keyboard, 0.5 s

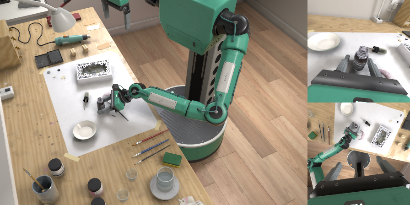R -150 683 1057, 0 100 0, -75 0 67, 110. L -257 1090 941, -88 46 -8, -9 0 100, 58. Camera 1915, 0 75 66, 100 0 0

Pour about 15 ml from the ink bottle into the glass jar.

L> a1 f1 x2
